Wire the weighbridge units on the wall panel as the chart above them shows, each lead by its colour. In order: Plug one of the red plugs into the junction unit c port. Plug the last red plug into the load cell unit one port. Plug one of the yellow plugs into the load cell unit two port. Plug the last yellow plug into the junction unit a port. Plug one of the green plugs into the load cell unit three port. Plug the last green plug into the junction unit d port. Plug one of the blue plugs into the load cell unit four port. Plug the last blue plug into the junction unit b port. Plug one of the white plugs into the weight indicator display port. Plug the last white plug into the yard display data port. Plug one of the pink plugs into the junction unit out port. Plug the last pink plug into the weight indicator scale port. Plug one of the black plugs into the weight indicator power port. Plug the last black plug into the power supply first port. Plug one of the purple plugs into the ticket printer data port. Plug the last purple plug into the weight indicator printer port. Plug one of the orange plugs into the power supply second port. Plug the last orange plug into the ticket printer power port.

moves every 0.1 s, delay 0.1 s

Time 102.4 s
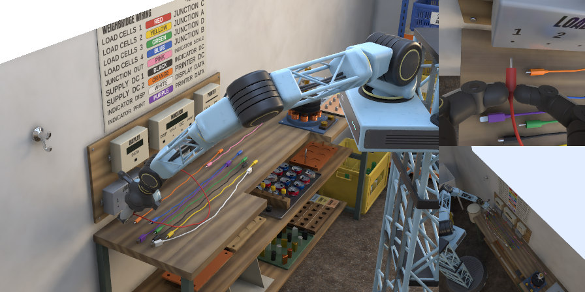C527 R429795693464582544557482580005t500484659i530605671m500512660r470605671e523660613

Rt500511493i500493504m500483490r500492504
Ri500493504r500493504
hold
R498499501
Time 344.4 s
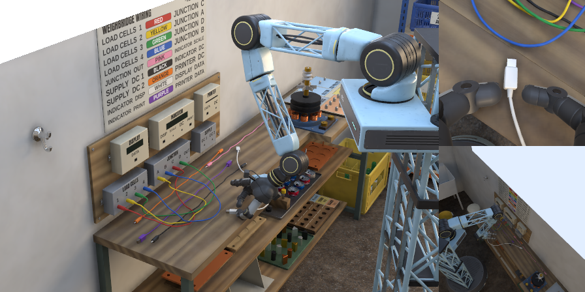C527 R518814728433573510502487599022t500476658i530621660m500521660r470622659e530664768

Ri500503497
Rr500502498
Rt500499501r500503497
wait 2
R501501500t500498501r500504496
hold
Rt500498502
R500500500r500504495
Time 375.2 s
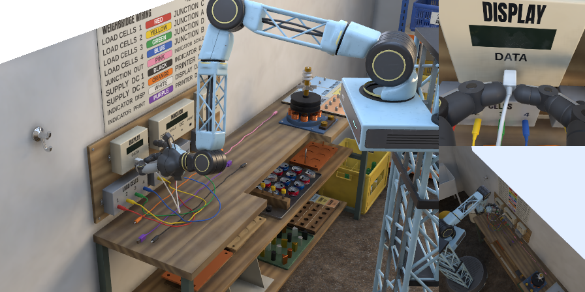C527 R437762721419528551553500585008t500481660i530595676m500512660r470595676e508635724

R495500505t500499500m500499500
R497500503m500500499
R498500503t500498501m500501500
Rt500498501
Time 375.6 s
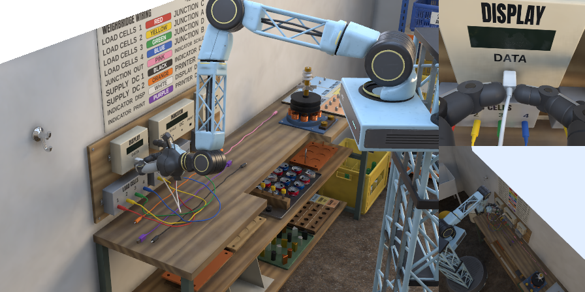C527 R437761721419527552553500584009t500480659i530595676m500513660r470595676e507635724

Rt500496501m500504501
Rt500496501
hold
Rt500497500m500501500
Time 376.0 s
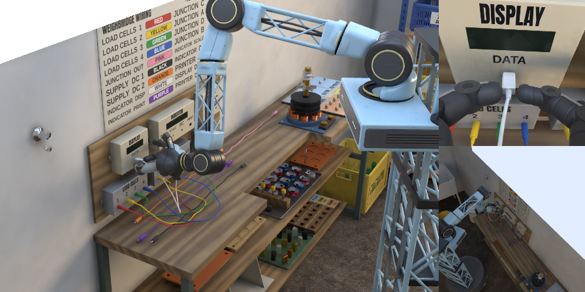C527 R436761722419527552554500584016t500477659i530595676m500516661r470595676e507635724

hold
Rt500501500
Rt500503500i500514493m500501500r500513493
Rt500505499i500520489r500519489
Ri500519488r500519489
Rt500504499i500514490r500515490
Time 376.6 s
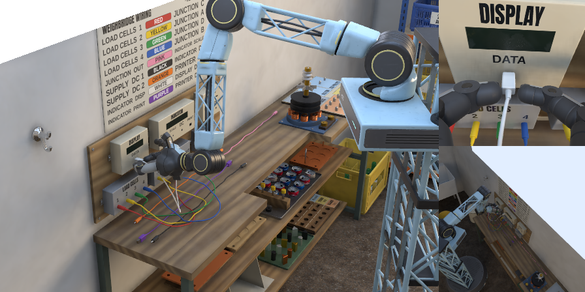C527 R436762722419527552554500584016t500477659i530606671m500517661r470605671e508635724

Rm500500499
R503498499t500504498
R509491496
R516484493t500504498
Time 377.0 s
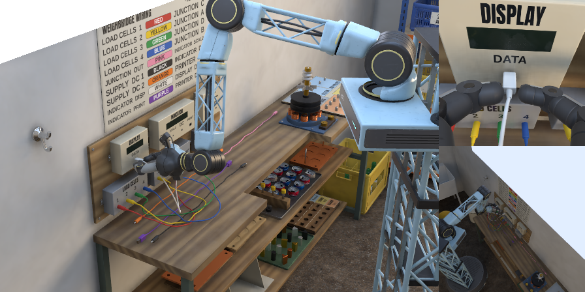C527 R437761721419527552554500584014t500479659i530619662m500517660r470619662e508635724

R523480491499501499500
R530481493498502499500t500501500i500503498r500503498
R539485499497505498500t500499500i500504497r500504497
R547490508496508498500i500504497r500504497
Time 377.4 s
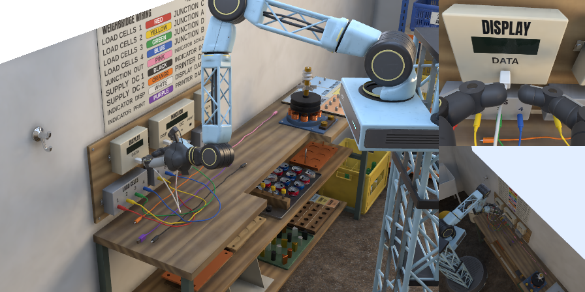C527 R445755719420529552555501584011t500483657i530620661m500517660r470620661e509628724

R550493516495509497500t500499500
R548496524495510496500i500501499r500502498
R544497533494510496500
R539499540494511496500r500503497
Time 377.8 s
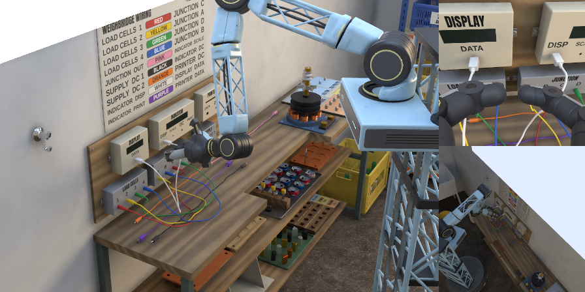C527 R465751724427536559564503577012t500482657i530623658m500517660r470622659e513622731

R534499546494510496500i500502498
R531499547494510496500
R529499548495510497500
R528500548495510496500i500503497
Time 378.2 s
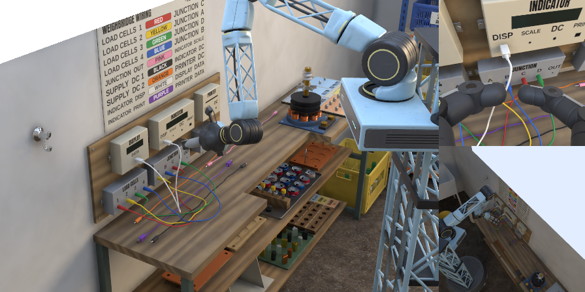C527 R479751742438544564574506567012t500482657i530623659m500517660r470622659e522615744

R527503549494510496500
R526505549494510496500
R525510549494510496500
R523514549494509496500
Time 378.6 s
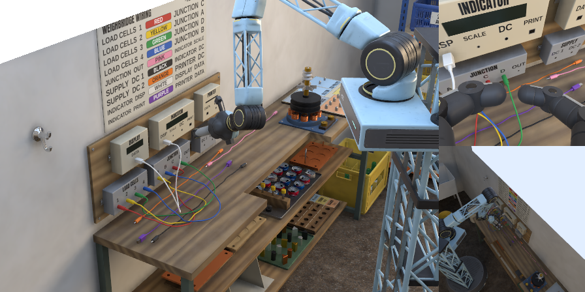C527 R491753762449552569583507556012t500482657i530622659m500517660r470622659e533609756

R521518549494509496500e526501529
R519520549494509496500
R519523548494510496500
R518523547494509496500
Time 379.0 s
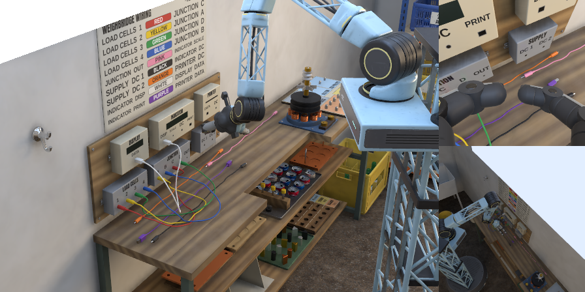C527 R499759782461560570589506544012t500482657i530622659m500517660r470622659e543609767

R518523547494509496500
R518523548494509497500
R518523548494510497500
R517523547494509496500t500499500
